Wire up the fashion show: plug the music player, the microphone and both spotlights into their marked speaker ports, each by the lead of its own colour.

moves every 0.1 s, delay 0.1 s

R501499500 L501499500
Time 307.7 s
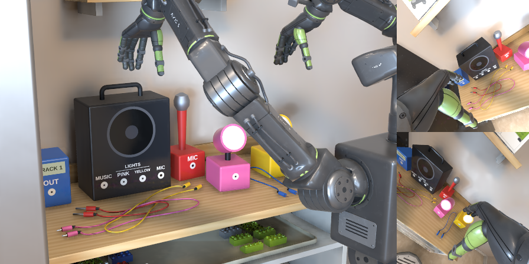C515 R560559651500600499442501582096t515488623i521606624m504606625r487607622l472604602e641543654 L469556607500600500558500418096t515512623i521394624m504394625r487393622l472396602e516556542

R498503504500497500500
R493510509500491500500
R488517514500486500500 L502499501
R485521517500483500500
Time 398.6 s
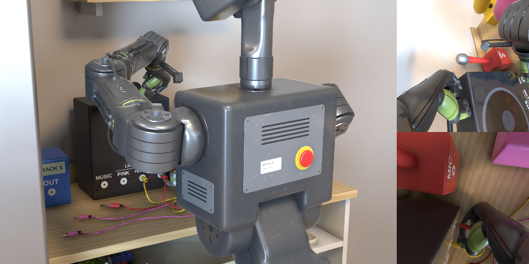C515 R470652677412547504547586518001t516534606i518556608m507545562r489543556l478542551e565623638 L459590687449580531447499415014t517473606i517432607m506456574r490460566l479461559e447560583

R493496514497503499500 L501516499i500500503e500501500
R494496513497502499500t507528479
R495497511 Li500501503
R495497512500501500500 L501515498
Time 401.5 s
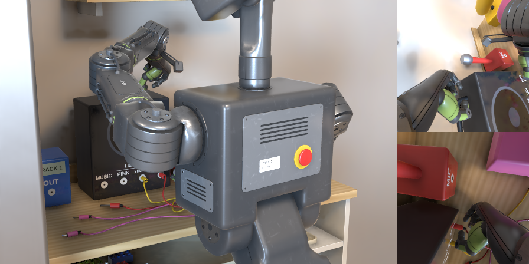C515 R474647678412547504547586519013t517527606i517567608m507544573r490541565l478539559e569623639 L459584688448580529447496415016t517475607i517431608m506456574r490460566l479461559e449556583

R494469490512490495500
R491471488513489494500
R488477485513488494500 L500499497
R485484483513488494500
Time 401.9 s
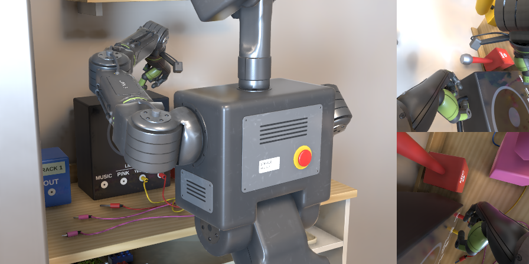C515 R472635675415553500548578540013t517527607i517567608m507543574r490540566l478539559e567617643 L459584688448580529447496415016t517475607i517431608m506456574r490460566l479461559e449556583

R482489482512488493500
R480493480512489493500
R480497479512489492500
R479500478512488492500
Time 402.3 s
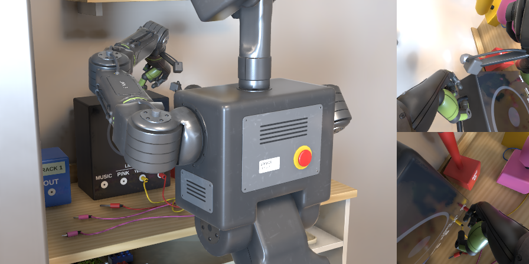C515 R466631669420560496547566559013t517527607i517567608m507543574r490540566l478539559e560613645 L459584688448580529447496415016t517475607i517431608m506456574r490460566l479461559e449556583

R479503478511488492500e479492500
R478507477511488491500
R478508478511488491500
R478510478510488491500
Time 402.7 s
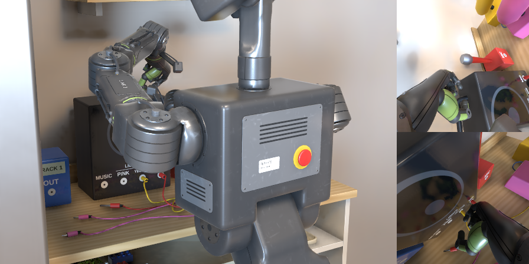C515 R456632658431572494540546579013t517527607i517567608m507543574r490540566l478539559e551610644 L459584688448580529447496415016t517475607i517431608m506456574r490460566l479461559e449556583

R479510479510488491500
R480510480509488491500
R482510482509488491500
R485510484510487491500e482492496
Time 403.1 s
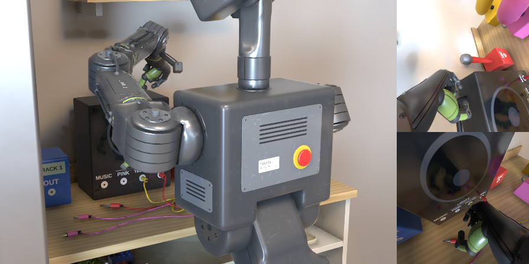C515 R447638650442581493529528591013t517527607i517567608m507543574r490540566l478539559e540609642 L459584688448580529447496415016t517475607i517431608m506456574r490460566l479461559e449556583

R487510486510487491500
R490512489509487492500
R493515492509487493500
R496519494509489494500
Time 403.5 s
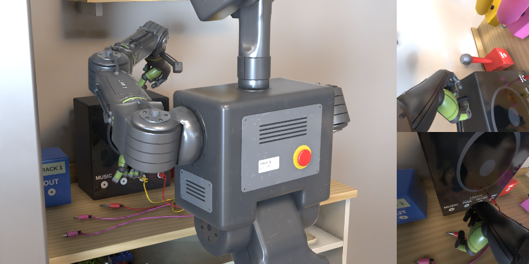C515 R442642644454588495515513598013t517527607i517567608m507543574r490540566l478539559e534607640 L459584688448580529447496415016t517475607i517431608m506456574r490460566l479461559e449556583

R498523496508491496500
R499522498
R500517499501499500500
R501508499
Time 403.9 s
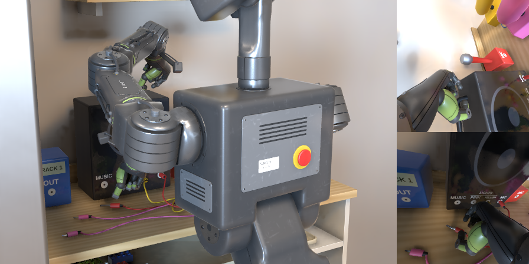C515 R440653643461592499500501600013t517527607i517567608m507543574r490540566l478539559e533609638 L459584688448580529447496415016t517475607i517431608m506456574r490460566l479461559e449556583

R501502499
hold
hold
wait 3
L500499497
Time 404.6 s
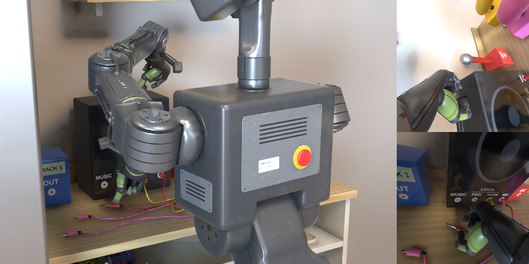C515 R441655643461592500500501600013t517527607i517567608m507543574r490540566l478539559e534611638 L459584688448580529447496415016t517475607i517431608m506456574r490460566l479461559e449556583

hold
hold
hold
R500503499e498498500
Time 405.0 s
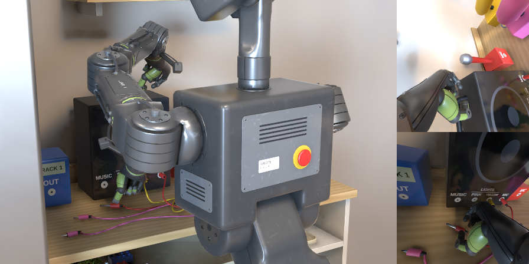C515 R441655643461592500500501600013t517527607i517567608m507543574r490540566l478539559e534610638 L459584687448580529447496415016t517475607i517431608m506456574r490460566l479461559e449556583

R499507500501500500500
R499508501
R499508501
R500507500
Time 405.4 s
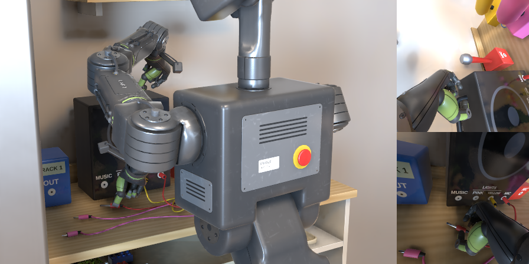C515 R440658644461592500500500600013t517527607i517567608m507543574r490540566l478539559e533611637 L459584687448580529447496415016t517475607i517431608m506456574r490460566l479461559e449556583

R500506499
R500505499
R500504499
R501502499
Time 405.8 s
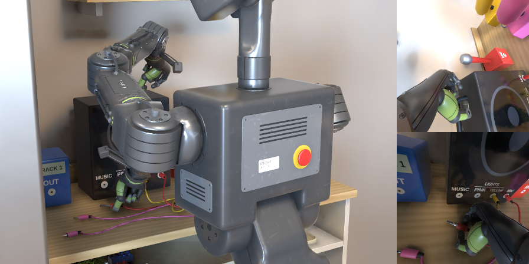C515 R440661644461592500500500600013t517527607i517567608m507543574r490540566l478539559e533612636 L459584687448580529447496415016t517475607i517431608m506456574r490460566l479461559e449556583

R501501499
hold
hold
R500501499t500505500i500495500
hold
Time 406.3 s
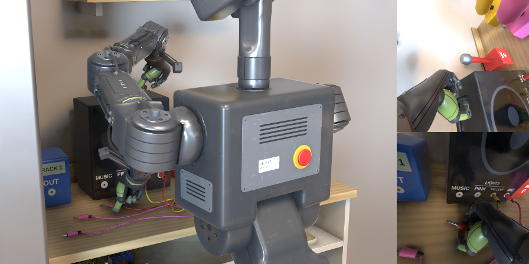C515 R440662644461592500500500600012t517528606i517567608m507543574r490540566l478539559e534613636 L459584687448580529447497415016t517475607i517431608m506456574r490460566l479461559e449556583

Ri501495500
Ri501495500
Ri501495500
Rt500502500i501495500
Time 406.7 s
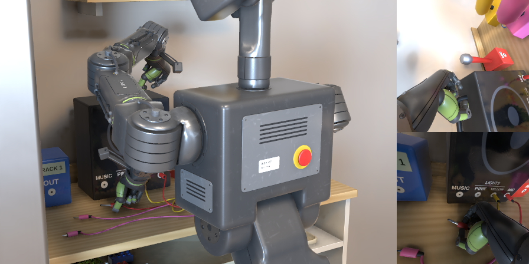C515 R440662643461592500500500600005t518532606i518561608m507543574r490540566l478539559e534613636 L459584687448580529447497415016t517475607i517431608m506456574r490460566l479461559e449556583

Rt500499500i500499500
Rt500504498i500496497m500500499r500500499l501500499
Rt500510495i501491494m500500497r500500497l501500497
Rt501513494i502489493
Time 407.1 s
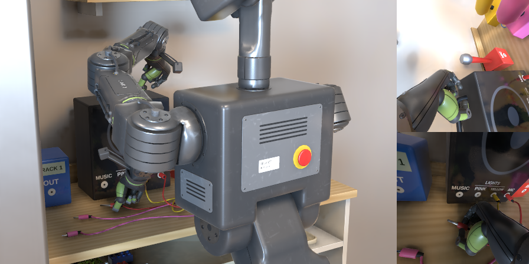C515 R440662644461592500500500600003t518533605i518558607m507544574r490540565l479539559e534613636 L459584687448580529447496415016t517475607i517431608m506456574r490460566l479461559e449556583

R501500499m500500497r500500497l501500497
Rt501512495i502488494m500500497r500500497
Rt501515493i503485492m500500497l501501498
Rt503523485i504478484m500500497r500501497l500500498
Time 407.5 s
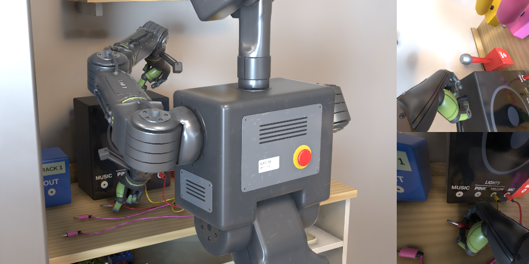C515 R440662644461592500500500600001t518534605i521557607m507544569r490540561l479539555e534613636 L459584687448580529447496415016t517475607i517431608m506456574r490460566l479461559e449556583

Rt504526482i503475481m500500497l500500498
Rt504527481i505475480m500500497r500501497l500500498
R500499499m500500497l500501498
R500496499m500500497r500501498
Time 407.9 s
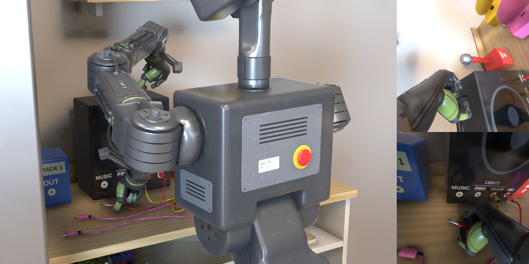C515 R440662644461592500500500600000t518535605i519557607m507544566r490541558l479540553e534613636 L459584687448580529447497415016t517475607i517431608m506456574r490460566l479461559e449556583

R500493499m500501498l500501499
R500489499t503523485i505477484m500501498r500501499l500501499
R501488499t503519488i504480487m500501498r500501498l500501498
R501491499t502515491i503483490m500501498
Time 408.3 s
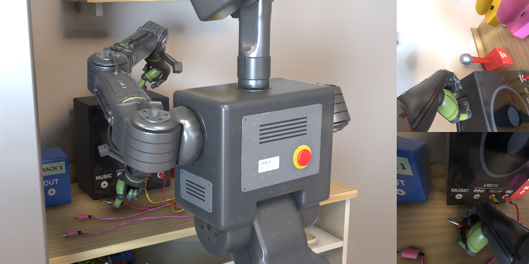C515 R440659644461592500500500600000t517536606i519557607m507545563r490542556l478541551e534612637 L459584687448580529447496415016t517475607i517431608m506456574r490460566l479461559e449556583

Rt502512493i503486492r499501499l500501499
Rr499502500
hold
R500497498m500500501l500500501
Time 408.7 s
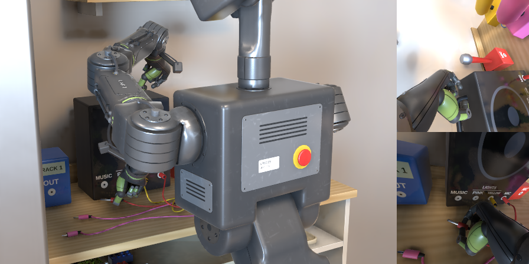C515 R440658644461592500500500600001t518535606i518557608m507545561r490543555l478542550e534611637 L459584687448580529447496415016t517475607i517431608m506456574r490460566l479461559e449556583

R502489497
R505479495e501491506
R510475494503499503500e507490509
R514475493505498506500
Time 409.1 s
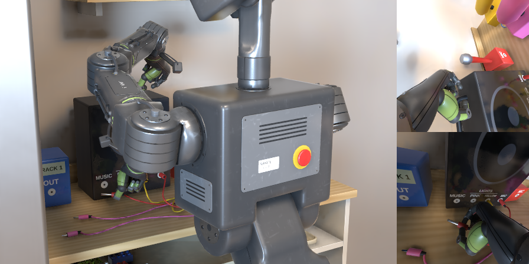C515 R442652642460592501500499600001t518535606i518557608m507546562r489544555l477542551e534610638 L459584687448580529447497415016t517475607i517431608m506456574r490460566l479461559e449556583

R515480494507496509500t502514492i503485491r500499500l501500500
R515485496509494512500
R518486498509492515500t502517490i504483489
R523486500507491515500t502513493i503486492
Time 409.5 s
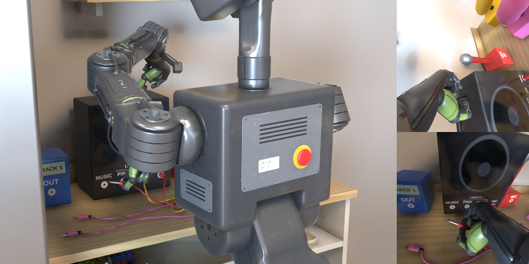C515 R447644641446584508494487599001t518535606i519557608m507546562r490543556l478542550e543609643 L459584687448580529447497415016t517475607i517431608m506456574r490460566l479461559e449556583

R531486505503490514500t502514492i503485491e555497512
R538486511499489513500e566489512
R543489519492490507500e570480509
R545492524487492500500t502517491i504483489e564472504
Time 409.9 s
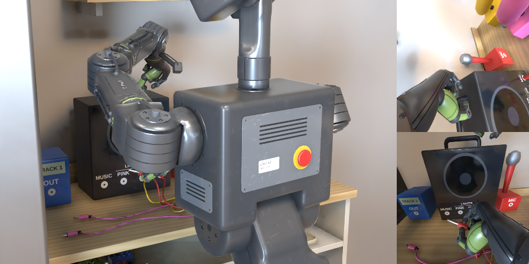C515 R461638645430571500482483597001t518535606i518557608m507546562r490543556l478542550e567608648 L459584687448580529447497415016t517475607i517431608m506456574r490460566l479461559e449556583

R541496525485495495500t502520488i504480486e551467502
R535499523485498491500t502517491i504483489
R529502521486501488500
R524503519487503487500
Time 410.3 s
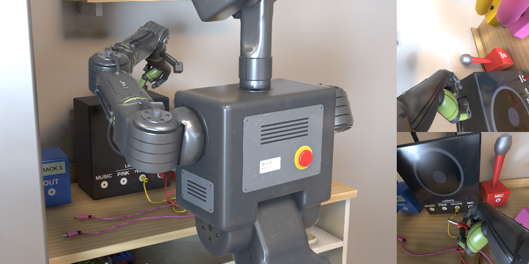C515 R479637656437575480476506597001t518535606i518557608m507546562r490543556l478542550e589595649 L459584687448580529447496415016t517475607i517431608m506456574r490460566l479461559e449556583

R521505516488505486500t501513493i503486492
R518506514490507486500
R514508511492510486500
R511509508494512486500
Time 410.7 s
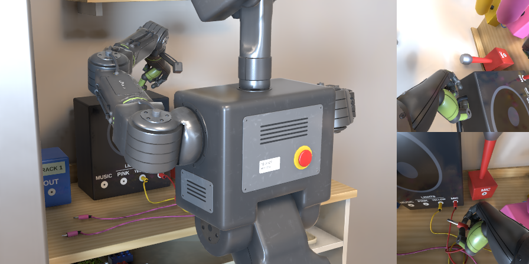C515 R488640663450582472488526596001t518535606i518557608m507546562r490543556l478542550e592589650 L459584687448580529447496415016t517475607i517431608m506456574r490460566l479461559e449556583

R508510506496513487500e481494506
R505510505498514488500e478496506
R504510504500515489500
R503511501502516490500
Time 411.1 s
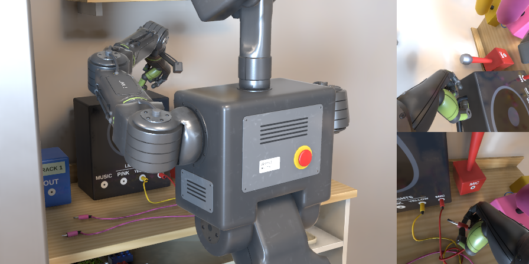C515 R492645666461589476514531594001t518535606i518557608m507546562r490543556l478542550e585587652 L459584687448580529447496415016t517475607i517431608m506456574r490460566l479461559e449556583

R501510500503517492500
R500510499505517493500
R500510499506517494500
R499510498507517495500
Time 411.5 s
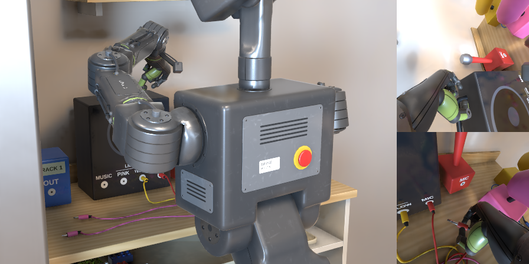C515 R492650667467594490540523589001t518535606i518557608m507546562r490543556l478542550e575589653 L459584687448580529447496415016t517475607i517431608m506456574r490460566l479461559e449556583

R499509498508517497500
R498508497508517498500
R498509497509517498500
R499509497510516498500e476509496
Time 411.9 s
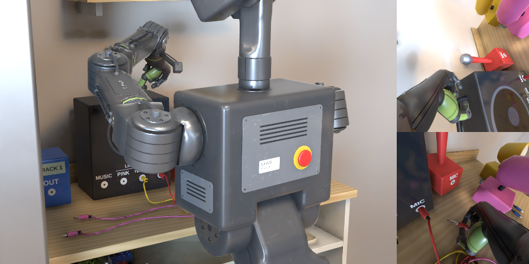C515 R492655668471595509563511577001t518535606i518557608m507546562r490543556l478542550e565593653 L459584687448580529447496415016t517475607i517431608m506456574r490460566l479461559e449556583

R499509497510516499500
R498508497509515500500
R499507497506509500500
R500506498
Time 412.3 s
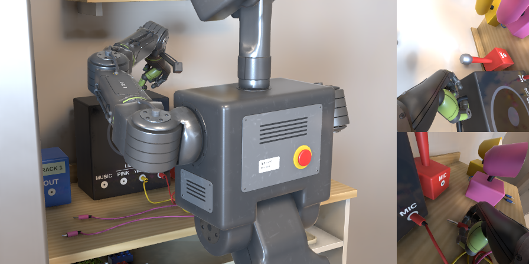C515 R492659668476593527577502563001t518535606i518557608m507546562r490543556l478542550e556598650 L459584687448580529447496415016t517475607i517431608m506456574r490460566l479461559e449556583

R501506499
R500505499
hold
hold
